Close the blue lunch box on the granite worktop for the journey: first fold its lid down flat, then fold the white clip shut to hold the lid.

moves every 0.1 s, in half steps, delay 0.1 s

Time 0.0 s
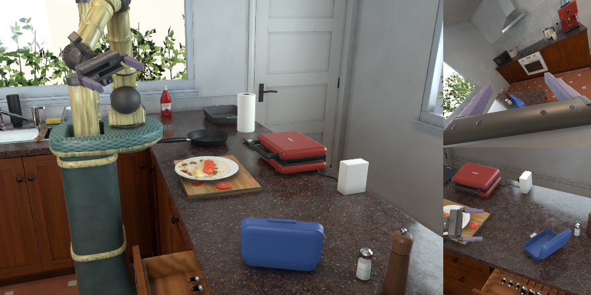C519 R441536479571514430431535437110e412485583

hold
R514508498502498502500
R536520494502492506500
R562534487504488512500
R580544481504486516500
R588552481504484520500
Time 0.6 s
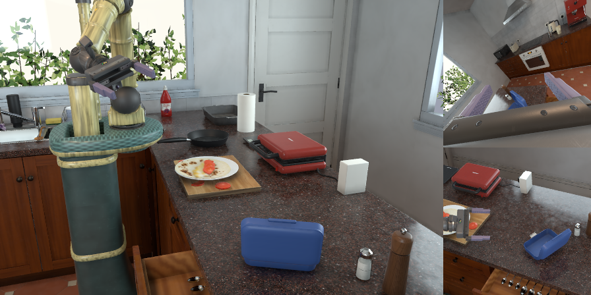C519 R453543476574521437433531432110e417487578

R590558483502482522497
R590560483502482522500
R588562481500484524493
R586564481498486526500
R584566483496484526495
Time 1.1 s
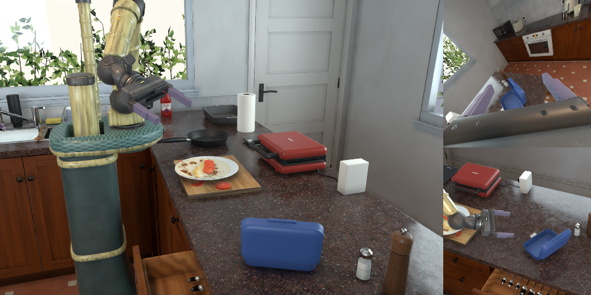C519 R478560471577539449440517422102e429495567

R582568483494484528500
R580572481492484530494
R578574481492484530500
R574576483490484530495
R570578483488484530500e554554473
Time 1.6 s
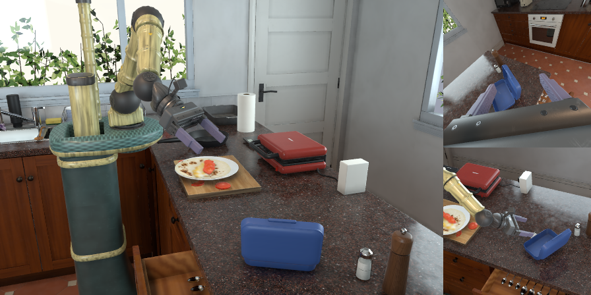C519 R498578467571555457449498414086e442505560

R568580483488484530500
R566582483486482530500
R564584483484482532500
R560584485486482530500
R554582487486482528497
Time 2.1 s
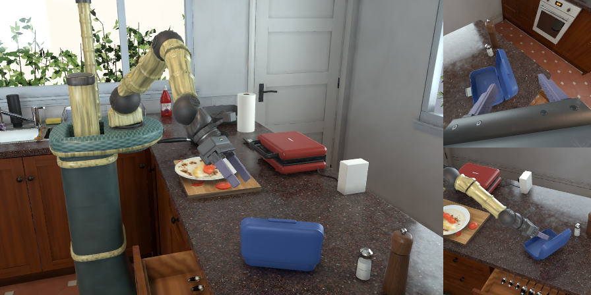C519 R519603462559571461471473408086e462528552

R542572487486482524497
R532556492488486518500
R518534494494492512500
hold
R500500500
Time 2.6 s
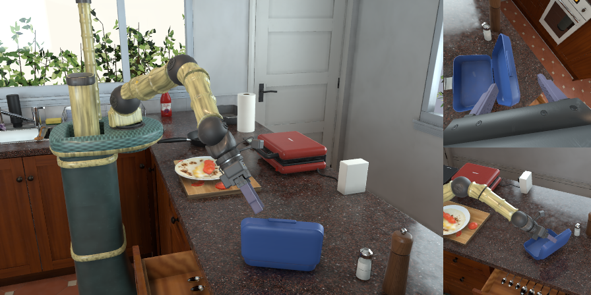C519 R526616460552576461486462408083e470541550

hold
R500500500498500500497
R504510494
R510524486500500500489
R514542478
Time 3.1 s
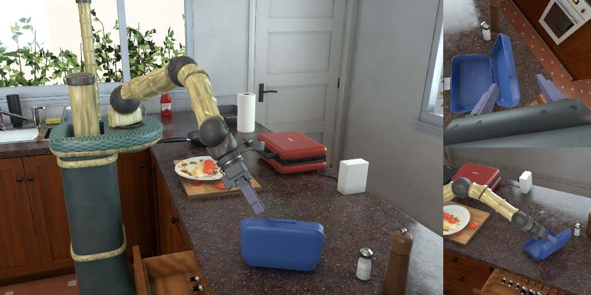C519 R527619459552576460486462409070e470544549

R520556478500500500488
R518560490
R512554502500500498494
R508534520
R508510540
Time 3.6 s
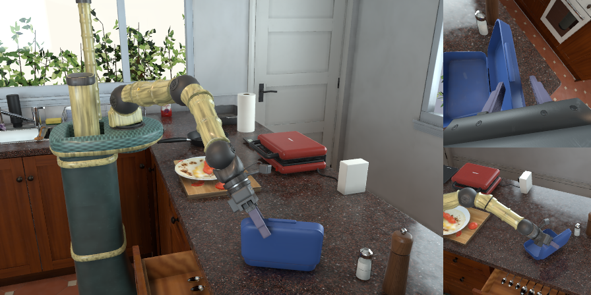C519 R531632457552576461486462409052e471556546

R509488552
R511478558
R513478560496500502500e504440534
R519484562490500502503e502442534
R527494564486500502500e508456536
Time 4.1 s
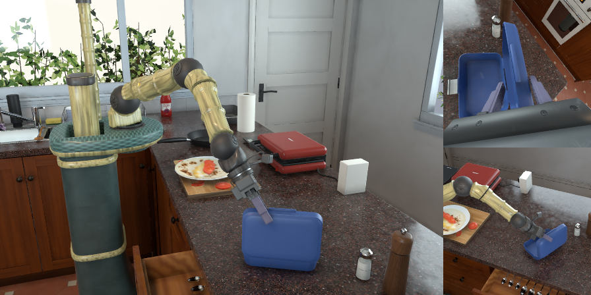C519 R534629471552575458486459410053e474544553

R539504562484500504515e523478542
R539522554484502508500e545508551
R533542546486502508518
R526552538490502508500
R524552528492504506512
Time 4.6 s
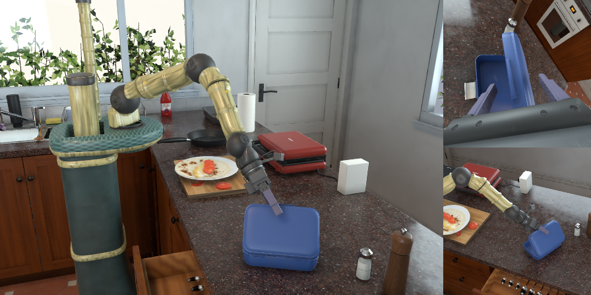C519 R544637487546571447488446416088e486544570

R518546522494504504500
R514538522496502504500
R510526524
R506514524
R504508526
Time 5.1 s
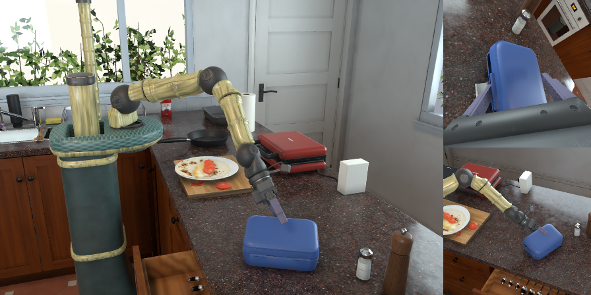C519 R547646494543571444488444418100e493554579

R504504528500502500503
R504502530
R504500532500500502500
R502500524
hold
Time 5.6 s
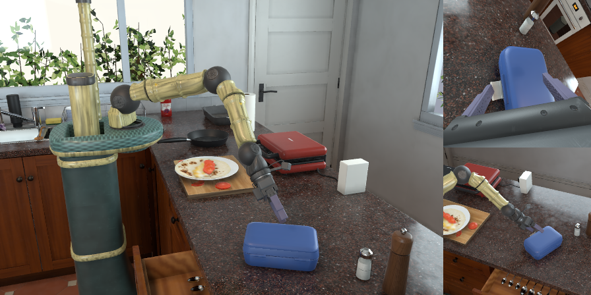C519 R548646501542571444488444418103e496554586

hold
hold
hold
R504512508500502500500
R506528514500504500500
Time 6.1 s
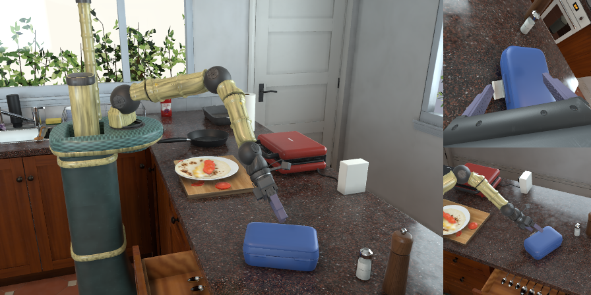C519 R549648502542572444487444418103e497555588

R504538510
R500538502
R498532498
R498522498496500500497
R498512494490500502500
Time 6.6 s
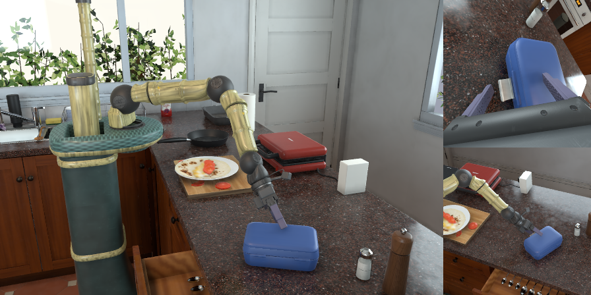C519 R549656503541571443486443419103e499563590

R498510494490500502490
R498504492502500500500
R496502496516500498491
R496498494524500498500
R494502494526502498489
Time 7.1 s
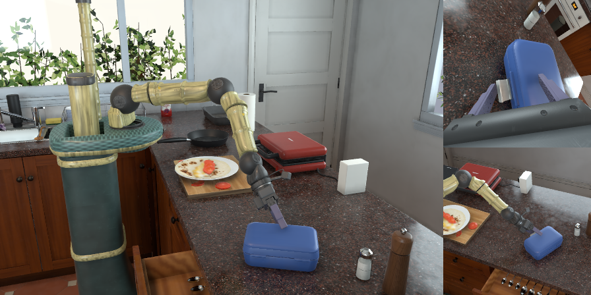C519 R549654502542572445486445418084e498561587

R494504492526502498500
R496504494522500498490
R496502490514500498500
R496508494508500500492
R496508492
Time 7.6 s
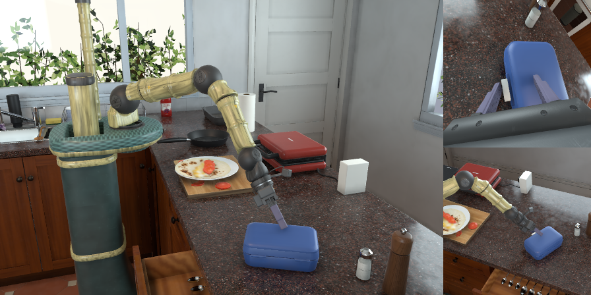C519 R549652500543577454485456412060e488551569

R496510496500500502495
hold
hold
R498510502504500500500
hold
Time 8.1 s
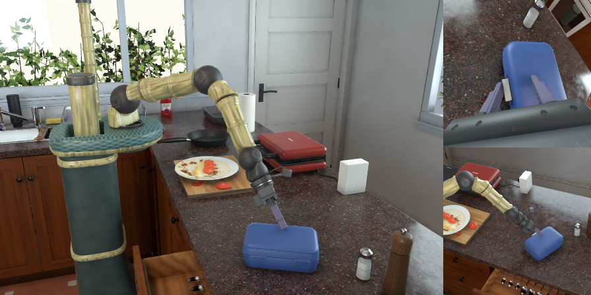C519 R549652499543577453485455412058e489552570

hold
R498496508
R496476516504500500525
R494442524
R488414528500500500540
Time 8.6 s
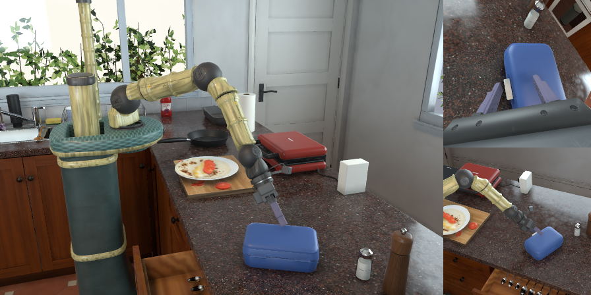C519 R548646502543578454485456412083e487545571

R484404524500500500525
R484408522502500500507
R484420514
R486438510e454448487
R494466506e478474498
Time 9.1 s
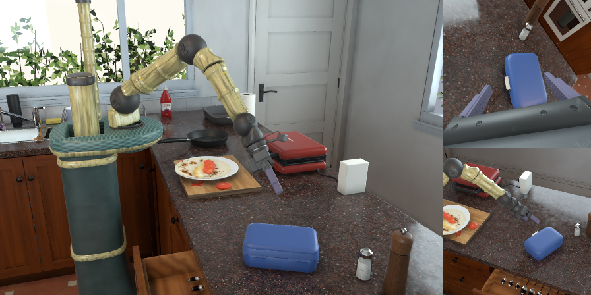C519 R544623507543578454485456411110e474524570

Re492492498
hold
hold
hold
hold
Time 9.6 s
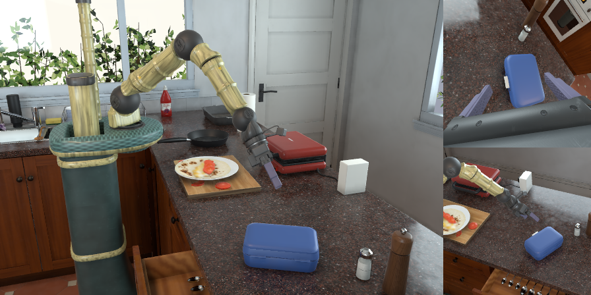C519 R544622507543578454485456411110e473523570

hold
R498500500
hold
hold
hold
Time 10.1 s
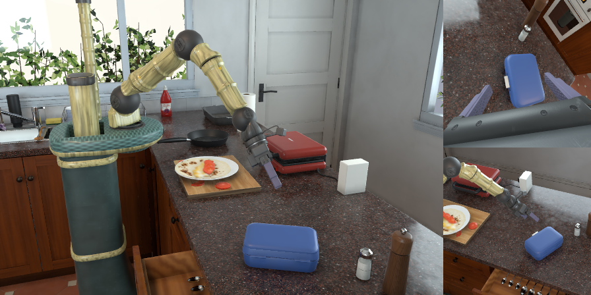C519 R544622507543578454485456411110e473523570

hold
hold
hold
hold
hold
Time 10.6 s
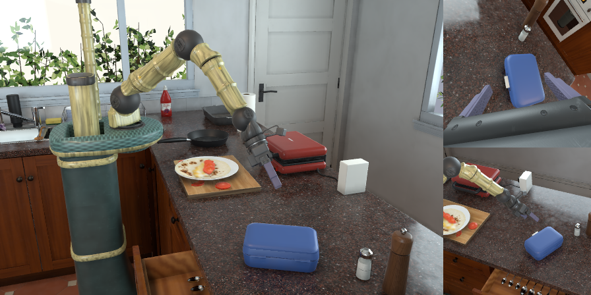C519 R544622507543578454485456411110e473523570

done
